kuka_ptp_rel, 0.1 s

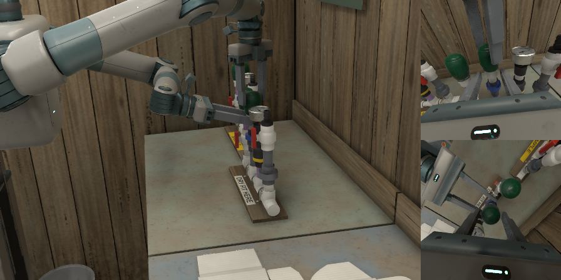R joints 110 -4 -114 64 -61 77 123, 671 92 286, 0 0 -100, 89 46 0, 65. L joints 65 31 -92 129 -9 -96 90, 654 94 227, 95 -2 -30, -2 -100 0, 54. Torso joints 760. Base. Camera 375 -1248 682, 11 93 -36, 99 -14 -6

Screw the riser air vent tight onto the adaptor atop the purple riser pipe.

R: PTP_REL {A1 -0.32, A2 0.14, A3 1.63, A4 -0.35, A5 -1.10, A6 1.38, A7 -11.64}
L: PTP_REL {A1 -0.55, A2 2.34, A3 -0.75, A4 2.37, A5 -1.04, A6 -0.29, A7 0.39}
